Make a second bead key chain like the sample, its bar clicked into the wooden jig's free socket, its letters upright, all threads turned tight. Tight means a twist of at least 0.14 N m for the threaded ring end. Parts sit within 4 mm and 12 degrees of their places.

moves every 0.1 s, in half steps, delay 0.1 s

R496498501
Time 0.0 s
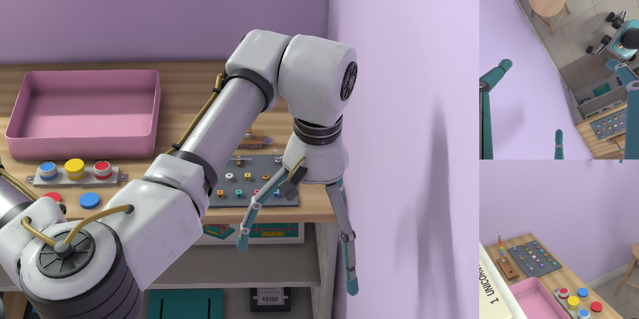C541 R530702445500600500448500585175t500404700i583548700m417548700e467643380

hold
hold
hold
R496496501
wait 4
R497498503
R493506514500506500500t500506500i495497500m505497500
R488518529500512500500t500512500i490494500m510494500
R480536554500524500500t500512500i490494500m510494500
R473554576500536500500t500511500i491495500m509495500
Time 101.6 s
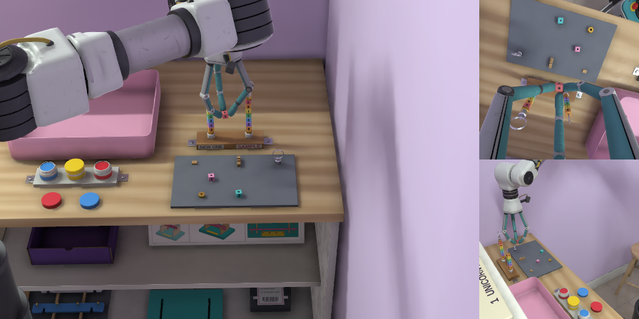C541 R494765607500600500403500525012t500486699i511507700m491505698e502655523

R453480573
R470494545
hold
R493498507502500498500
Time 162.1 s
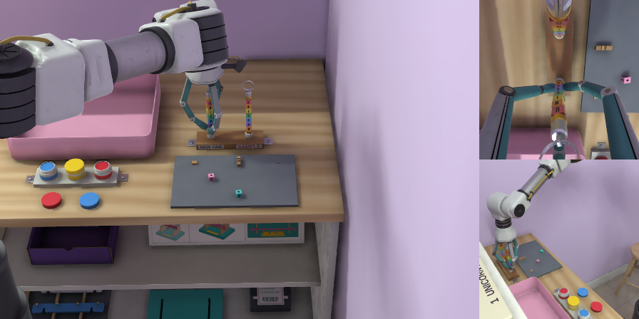C541 R484789620500600500451500413007t500489699i512507699m496502696e486675536

R498496498500504500500
R498496500500512500500i470482485m519488489
R498496500500520500500
R498496500500530500500
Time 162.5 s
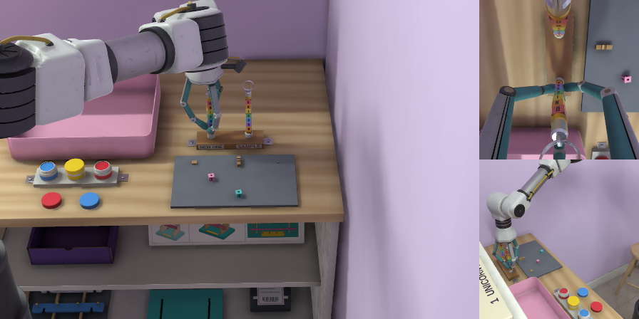C541 R484789620500600500450500413004t500490698i511507698m499502696e486675536

R498496500500534500500e495498505
R498496500500534500500
R500496500500530500500
hold
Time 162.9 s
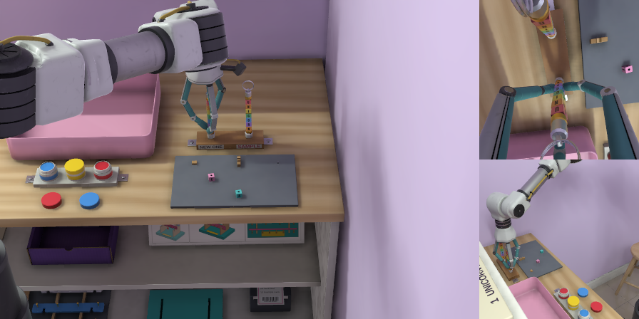C541 R484789620500600500438500422004t500490698i512506699m499502696e486675536

Ri469484485m517488490
hold
hold
R498496498500502498500t501520492i468485485m517487490
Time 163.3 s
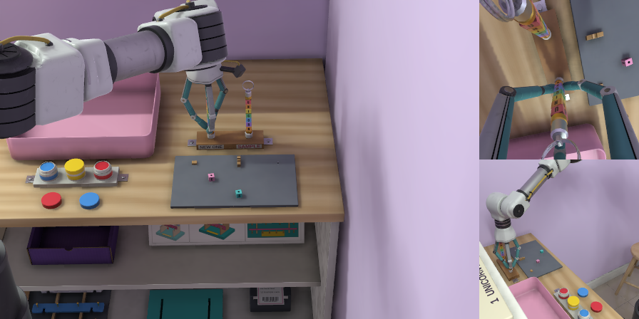C541 R484789620499600500430500429005t500491698i513506699m500502696e486675537

hold
hold
hold
R500496498500508500500
